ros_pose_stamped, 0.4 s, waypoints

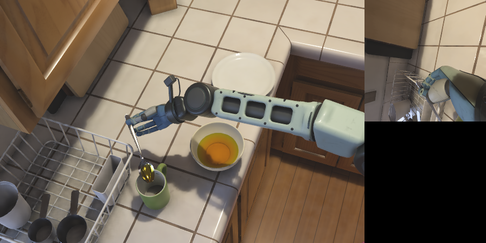R 791 472 179, 0 100 -3, 62 -2 -78, 0, tips 17 40 101, 18 50 103, 7 48 99, -10 62 102, -23 63 92. Camera 135 479 1117, 54 -12 -84, -38 -92 -11
pose: {position: {x: 0.7908, y: 0.4717, z: 0.1793}, orientation: {x: -0.677, y: -0.234, z: -0.231, w: 0.658}}
gripper: {position: 0.0000}
thumb: {thumb_x: 0.0173, thumb_y: 0.0403, thumb_z: 0.1014}
index: {index_x: 0.0180, index_y: 0.0501, index_z: 0.1028}
middle: {middle_x: 0.0071, middle_y: 0.0478, middle_z: 0.0993}
ring: {ring_x: -0.0104, ring_y: 0.0617, ring_z: 0.1023}
little: {little_x: -0.0231, little_y: 0.0634, little_z: 0.0916}

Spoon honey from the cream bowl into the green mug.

pose: {position: {x: 0.7599, y: 0.4900, z: 0.2011}, orientation: {x: -0.585, y: -0.414, z: -0.311, w: 0.623}}
thumb: {thumb_x: 0.0174, thumb_y: 0.0623, thumb_z: 0.0879}
index: {index_x: 0.0173, index_y: 0.0396, index_z: 0.0981}
middle: {middle_x: 0.0040, middle_y: 0.0361, middle_z: 0.0920}
ring: {ring_x: -0.0104, ring_y: 0.0616, ring_z: 0.1023}
little: {little_x: -0.0230, little_y: 0.0637, little_z: 0.0916}
